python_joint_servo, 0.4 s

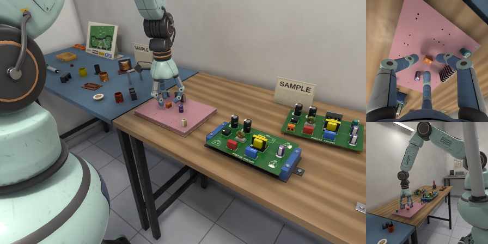R joints -27 39 105 -8 29 22, 414 223 53, 0 0 -100, 98 20 0, 43, tips 0 -29 147, 26 15 146, -26 15 147. Torso joints 275. Base. Camera -7 -439 467, 49 67 -55, 78 -62 -6
arm.servo_j([-0.468, 0.687, 1.840, -0.134, 0.498, 0.380])
arm.gripper.move(0.043)
arm.move_thumb(0.000, -0.029, 0.147)
arm.move_index(0.026, 0.015, 0.146)
arm.move_middle(-0.026, 0.015, 0.147)
torso.move(0.275)
base.move(0.000, 0.000, 0.000)

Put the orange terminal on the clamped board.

arm.servo_j([-0.466, 0.702, 1.834, -0.136, 0.490, 0.381])
arm.gripper.move(0.026)
arm.move_thumb(0.000, -0.018, 0.147)
arm.move_index(0.019, 0.011, 0.147)
arm.move_middle(-0.019, 0.010, 0.147)
